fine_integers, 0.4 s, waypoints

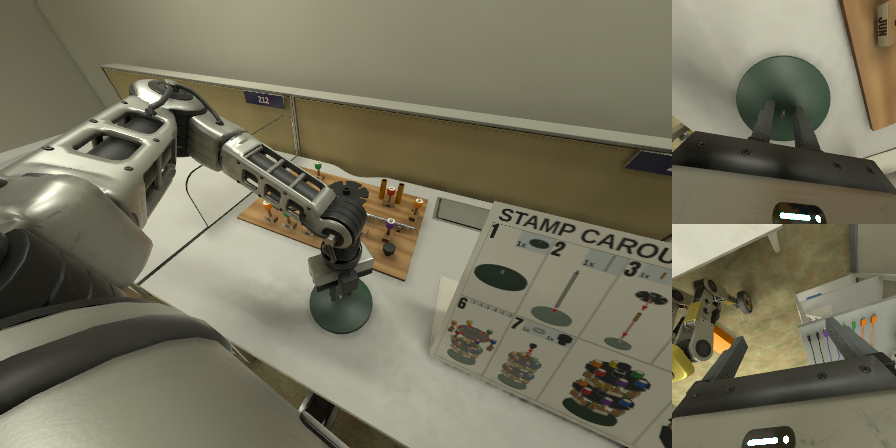R 57 -572 282, 0 0 -100, 0 -100 0, 110. L 319 160 35, 0 0 -100, 80 -60 0, 26. Base. Head 31 45. Camera 110 43 476, 61 37 -70, 52 -85 0
5706,-57158,28196,-31415,-1,4,11000,31873,15998,3511,-28122,-13996,-66,2617,0,0,0,5493,7791

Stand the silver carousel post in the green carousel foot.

5707,-57157,28214,-31415,0,2,11000,32366,16047,6386,-28588,-13048,49,2617,-2,1,1,5473,7791
